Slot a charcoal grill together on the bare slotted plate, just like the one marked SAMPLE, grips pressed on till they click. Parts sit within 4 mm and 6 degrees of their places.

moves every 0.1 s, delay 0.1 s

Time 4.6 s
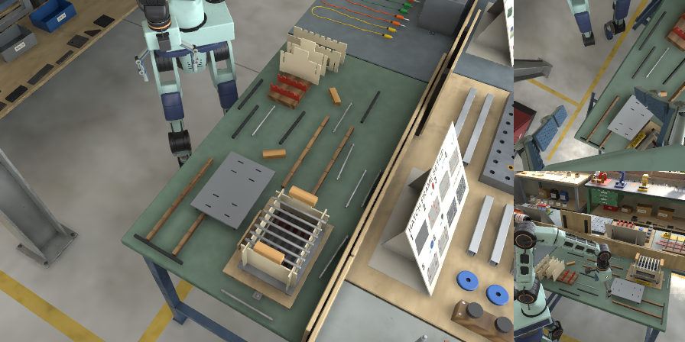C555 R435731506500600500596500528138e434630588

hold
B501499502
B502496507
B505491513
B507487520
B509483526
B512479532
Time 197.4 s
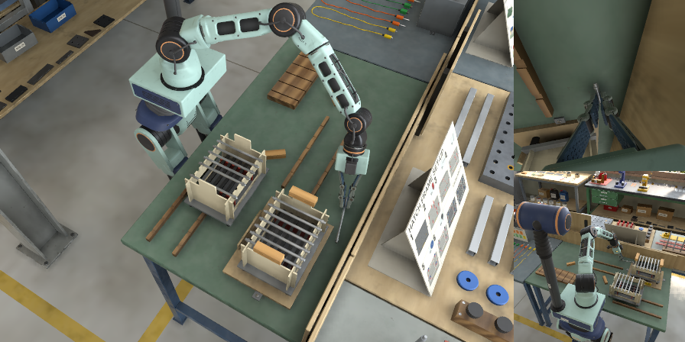C555 R573801437497591459597493477006e522689517

R506499533502493505500
R505499527502494504500
R504500521502496502514
R502501511501498501500
R501500504
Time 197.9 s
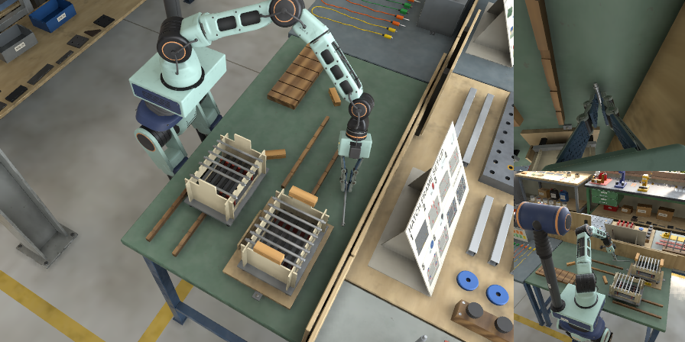C555 R575800450496592461599499486019e522687524

hold
R500499500501500500500
R500494501
R500488501503500500500
R499487495508500499500
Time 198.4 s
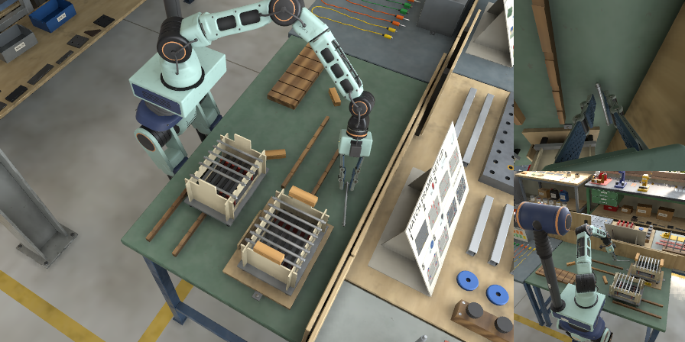C555 R575798451495593463599500487020e521685523

R498490485513500499512
R497493478516500498500
R497494477517500498500
R496494478516500498500
R497496480515499498500
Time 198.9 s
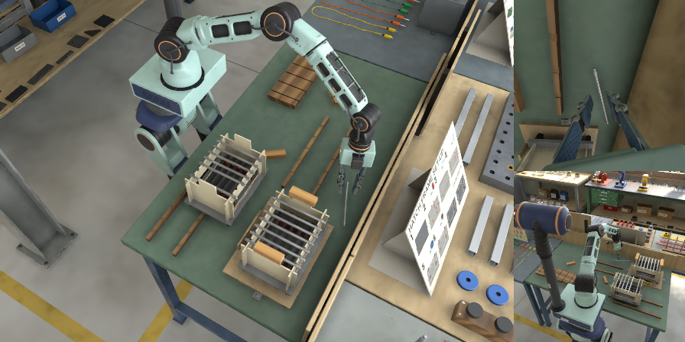C555 R574793441498599489599501487032e516684499

R498501485511500498500
R498506491507500498500
hold
R500502499
hold
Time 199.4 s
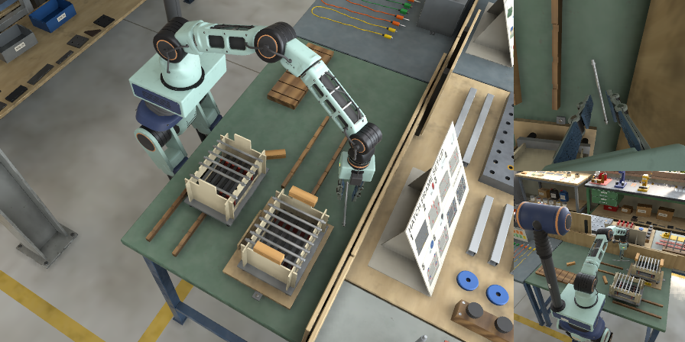C555 R573794436500600500599500487032e513688490

hold
R501503499500502500500
R501507497500503500500
R501513496500503501500
R501517496500503500500
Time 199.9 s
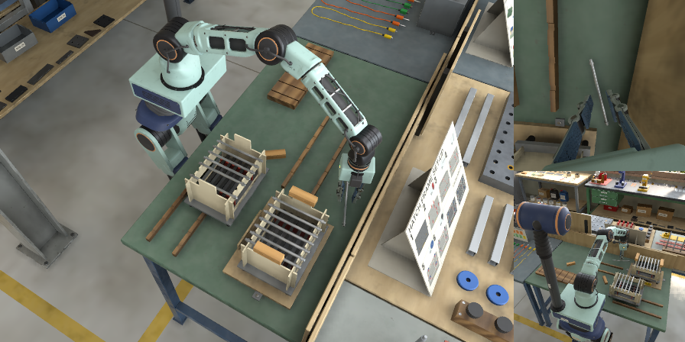C555 R574798435500600500599500484032e514692489

R501516498
R500510499
R500505500
hold
hold
